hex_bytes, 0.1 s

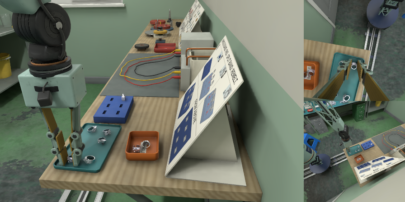R -228 418 533, 0 100 0, -100 0 7, 24. Base. Camera 1295, -1 44 90, 100 2 0

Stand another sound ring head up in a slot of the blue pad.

8018017A6800800800E2D800800800
